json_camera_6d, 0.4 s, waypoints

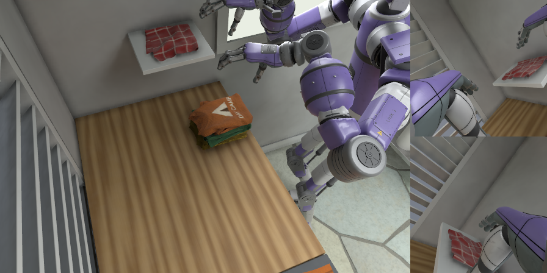R 41 -375 1026, -58 52 63, -81 -35 -47, 96, tips 15 -12 123, 21 106 124, 4 106 126, -13 107 122. L 100 -192 900, -47 42 78, 86 40 30, 96, tips 15 12 123, 21 -106 124, 4 -106 125, -12 -107 122. Base. Camera 1823, 0 -62 -78
{"right": {"position": [0.041, -0.375, 1.026], "rotation": [0.027, 0.782, -0.623, -0.812, -0.346, -0.469], "gripper": 0.096, "thumb": [0.015, -0.012, 0.123], "index": [0.021, 0.106, 0.124], "middle": [0.004, 0.106, 0.126], "ring": [-0.013, 0.107, 0.122]}, "left": {"position": [0.100, -0.192, 0.900], "rotation": [0.187, -0.811, 0.555, 0.864, 0.405, 0.299], "gripper": 0.096, "thumb": [0.015, 0.012, 0.123], "index": [0.021, -0.106, 0.124], "middle": [0.004, -0.106, 0.125], "ring": [-0.012, -0.107, 0.122]}, "base": [0.000, 0.000, 0.000]}

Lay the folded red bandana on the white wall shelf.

{"right": {"position": [0.046, -0.377, 1.024], "rotation": [0.028, 0.784, -0.620, -0.806, -0.349, -0.478], "gripper": 0.096, "thumb": [0.015, -0.012, 0.123], "index": [0.021, 0.106, 0.124], "middle": [0.004, 0.107, 0.126], "ring": [-0.013, 0.107, 0.122]}, "left": {"position": [0.106, -0.194, 0.898], "rotation": [0.192, -0.806, 0.560, 0.857, 0.416, 0.304], "gripper": 0.096, "thumb": [0.015, 0.012, 0.123], "index": [0.021, -0.106, 0.125], "middle": [0.004, -0.106, 0.125], "ring": [-0.012, -0.107, 0.122]}, "base": [-0.088, 0.001, 0.000]}
